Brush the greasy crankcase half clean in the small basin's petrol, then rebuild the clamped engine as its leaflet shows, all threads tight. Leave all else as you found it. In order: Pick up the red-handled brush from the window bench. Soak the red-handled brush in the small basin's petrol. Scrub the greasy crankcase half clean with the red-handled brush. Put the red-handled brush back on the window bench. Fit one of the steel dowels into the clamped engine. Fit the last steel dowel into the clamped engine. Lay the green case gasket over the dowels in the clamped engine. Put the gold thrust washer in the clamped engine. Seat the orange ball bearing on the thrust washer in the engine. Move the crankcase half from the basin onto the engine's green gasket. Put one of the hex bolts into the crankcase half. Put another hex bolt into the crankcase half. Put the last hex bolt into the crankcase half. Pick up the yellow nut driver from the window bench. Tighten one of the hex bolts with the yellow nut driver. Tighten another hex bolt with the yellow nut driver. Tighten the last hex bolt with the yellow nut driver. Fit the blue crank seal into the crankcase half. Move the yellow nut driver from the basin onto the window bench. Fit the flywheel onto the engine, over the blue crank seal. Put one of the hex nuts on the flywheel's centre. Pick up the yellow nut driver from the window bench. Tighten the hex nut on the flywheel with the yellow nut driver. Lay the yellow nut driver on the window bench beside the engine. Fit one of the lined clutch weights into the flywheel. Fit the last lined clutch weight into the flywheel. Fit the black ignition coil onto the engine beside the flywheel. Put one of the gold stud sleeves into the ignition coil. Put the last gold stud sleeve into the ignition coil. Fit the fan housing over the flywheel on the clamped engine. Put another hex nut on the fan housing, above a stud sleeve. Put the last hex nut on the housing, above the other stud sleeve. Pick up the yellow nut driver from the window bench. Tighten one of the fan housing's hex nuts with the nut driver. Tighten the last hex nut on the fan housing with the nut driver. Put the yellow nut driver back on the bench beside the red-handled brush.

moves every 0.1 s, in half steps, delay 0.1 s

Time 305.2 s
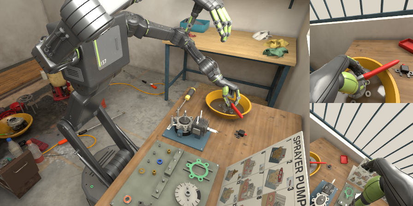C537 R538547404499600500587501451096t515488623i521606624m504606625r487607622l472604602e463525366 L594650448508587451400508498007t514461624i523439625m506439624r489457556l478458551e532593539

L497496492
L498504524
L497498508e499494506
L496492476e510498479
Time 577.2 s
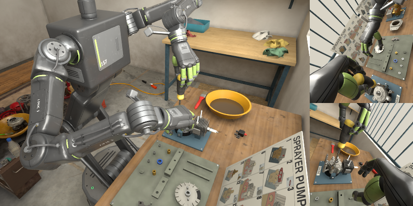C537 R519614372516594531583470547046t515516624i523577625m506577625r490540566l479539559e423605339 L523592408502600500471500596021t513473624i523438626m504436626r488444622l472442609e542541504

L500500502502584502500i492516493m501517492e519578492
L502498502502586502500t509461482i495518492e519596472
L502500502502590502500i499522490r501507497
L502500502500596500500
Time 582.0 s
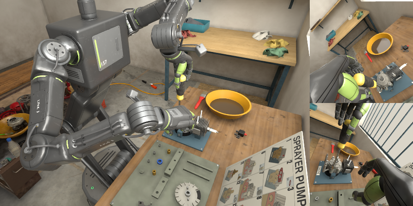C537 R520614372516594531583470547046t515516624i523577625m506577625r490540566l479539559e424605339 L524593408500600500452500412046t515484624i521423625m504422625r487422622l472420609e523533459

L498498504500488500500
hold
hold
hold
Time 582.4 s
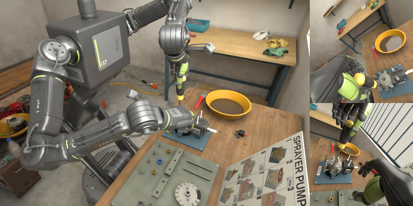C537 R519614372516594531583470547046t515516624i523577625m506577625r490540566l479539559e424605339 L524593408500600500467500406046t515484624i521423625m504422625r487422622l472420609e522532457

hold
Lt500495500i500504500m500504500r500505500l500506500
hold
Lt500495500i500504500m500504500r500505500l500506500
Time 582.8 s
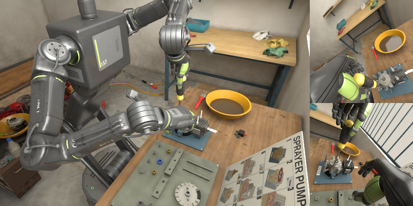C537 R519614372516594531583470547046t515516624i523577625m506577625r490540566l479539559e424605339 L524593408500600500467500406044t515483624i521424625m504423625r487423622l472421609e522532457

Lt500496500i500504500m500504500r500505500l500506500
Lt500497500m500504500r500506500l501506500
Lt500497500i500503500m500504500r500506500l501505500
Lt500496500i500504500m500504500r500506500l500505500
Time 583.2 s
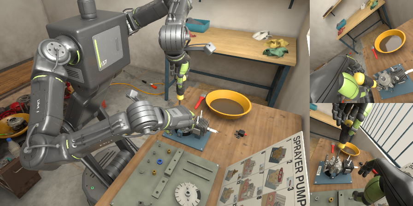C537 R519614372516594531583470547046t515516624i523577625m506577625r490540566l479539559e424605339 L524593408500600500466500406033t515477624i521429625m504429625r487431622l472430609e522532457

Lt500496500m500504500r500506500l500505500
Lt500501500i500503500m500499500r500506500l500505500
Li500503500r500506500l500505500
Li500504500r500506500l500505500
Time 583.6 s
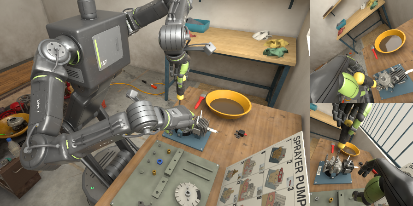C537 R519614372516594531583470547046t515516624i523577625m506577625r490540566l479539559e424605339 L524593408500600500466500406029t515476625i521433625m504431625r487438622l472436609e522532457

Lt501492499i500501500m500502500r500496500l500496500
Lt502477494i500507498m500506499
Lt502476493i500509497
L498498504500516500500t502478493i499513496m500507498l500499500
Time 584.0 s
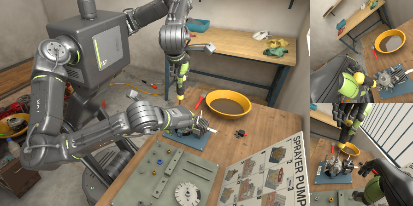C537 R519614372516594531583470547046t515516624i523577625m506577625r490540566l479539559e424605339 L524593408500600500467500406027t515473624i521433625m504431625r487438622l472436609e522532457

L498498504500548500500t502475492i499515495m501509497e511502513
L500498504498574500500t502474490i499517494m501510496e522504524
L500498504498588500500t502472489e518486536
L498498504500596500500t503468486i499519493m501511496
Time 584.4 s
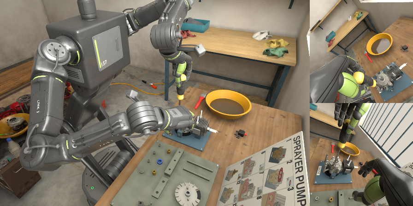C537 R519614372516594531583470547046t515516624i523577625m506577625r490540566l479539559e424605339 L524593408500600500438500422025t516472624i521433625m504431625r487436622l472435609e524532461

L498498504500598500500t503464484i499521492m501512495e521480552
L498498502500598502500t503463483i499523491m501513495
L498500504500598502500m500514495
L498500504500598500500t504464483e536506578
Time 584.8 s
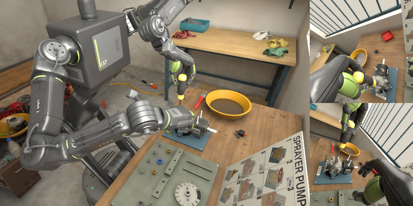C537 R519614372516594531583470547046t515516624i523577625m506577625r490540566l479539559e424605339 L524593407500600500401500485024t515471624i521433625m504430625r487436622l472435609e529528473

L498500504500598500500
L498500504500598502500
L498500504500600502500e535538588
L498500504500598502500
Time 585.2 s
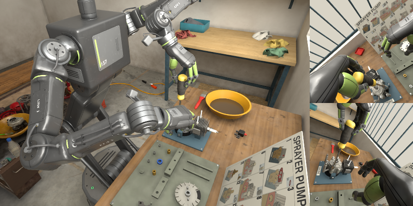C537 R519614372516594531583470547046t515516624i523577625m506577625r490540566l479539559e424605339 L524592407501600501418500557024t515471624i521433625m503430625r487436622l472435609e537532490

L497500506500592502500
L500500504500588502500
L500498504500586502500
L500498502500582504500
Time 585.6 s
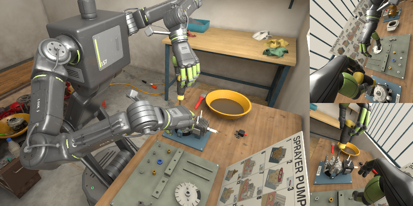C537 R519614372516594531583470547046t515516624i523577625m506577625r490540566l479539559e423605339 L523593408502600500476500597024t515471624i521433625m503430625r487436622l472435609e542542504

L500498502500584502500e518582486
L502498502502588502500e516588465
L502498504502592502500
L500498502500596500500
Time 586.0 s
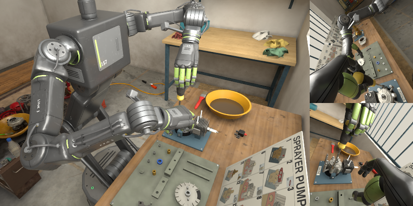C537 R519614372516594531583470547046t515516624i523577625m506577625r490540566l479539559e424605339 L524593408501600500539500592024t515471624i521433625m503430625r487436622l472435609e546557503

L498498502500590500500
L498498502500574500500
L498498502500546498500
L498496504500518498500t503464484
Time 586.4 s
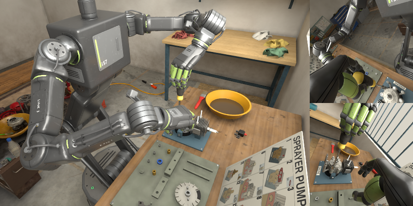C537 R519614372516594531583470547046t515516624i523577625m506577625r490540566l479539559e423605339 L524593408500600500584500554024t515471624i521433625m503430625r487436622l472435609e545564489

hold
hold
L500498502500500500500
L500498502
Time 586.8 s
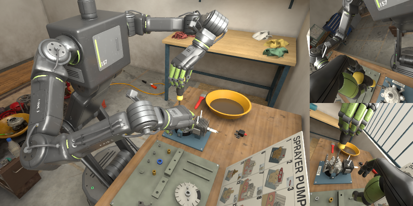C537 R519614372516594531583470547046t515516624i523577625m506577625r490540566l479539559e423605339 L524593408500600500591500541024t515471624i521433625m503430625r487436622l472435609e544564487

Lt502474490i500516495m501510497
Lt500492498i500505499m500503499
Lt500501500i500499500m500499500r500499500l500499500
Lt500503500i499496500m500497500r500496500l500496500
